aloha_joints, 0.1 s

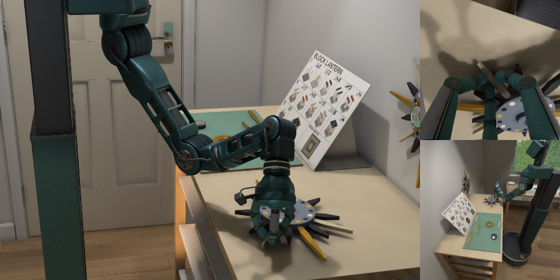R joints 49 37 88 -31 -101 -136, 368 -411 31, 1 5 -100, 27 96 5, 14, tips 0 -14 152, 17 10 153, -11 6 152. Torso joints 619. Base. Camera -35 -1490 742, 21 90 -39, 98 -22 2
[0.860, 0.647, 1.540, -0.544, -1.764, -2.378, 0.09, 0.000, -0.014, 0.152, 0.017, 0.010, 0.153, -0.011, 0.006, 0.152, 0.619, 0.000, 0.000, 0.000]

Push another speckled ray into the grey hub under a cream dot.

[0.855, 0.647, 1.542, -0.545, -1.769, -2.376, 0.00, 0.000, -0.014, 0.152, 0.012, 0.007, 0.151, -0.009, 0.005, 0.151, 0.619, 0.000, 0.000, 0.000]
